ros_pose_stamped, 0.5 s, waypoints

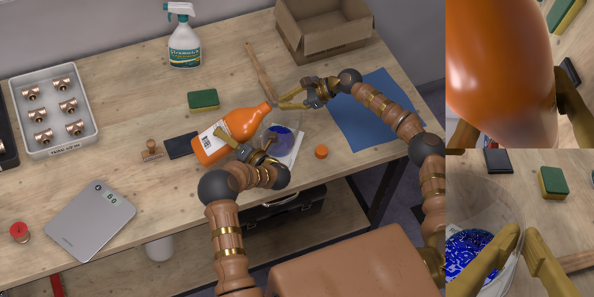R 693 -147 136, 34 76 -55, 91 -41 0, 3. L 637 54 141, 92 34 -20, 1 -53 -85, 60. Camera -336 455 1697, 51 -20 -84, -36 -93 1
right_pose: {position: {x: 0.6930, y: -0.1473, z: 0.1362}, orientation: {x: -0.740, y: -0.478, z: -0.396, w: 0.258}}
right_gripper: {position: 0.0025}
left_pose: {position: {x: 0.6372, y: 0.0544, z: 0.1407}, orientation: {x: -0.729, y: 0.264, z: -0.482, w: 0.408}}
left_gripper: {position: 0.0598}

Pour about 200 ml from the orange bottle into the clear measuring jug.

right_pose: {position: {x: 0.6926, y: -0.1479, z: 0.1366}, orientation: {x: -0.740, y: -0.478, z: -0.396, w: 0.258}}
right_gripper: {position: 0.0000}
left_pose: {position: {x: 0.6363, y: 0.0547, z: 0.1417}, orientation: {x: -0.729, y: 0.264, z: -0.482, w: 0.408}}
left_gripper: {position: 0.0504}
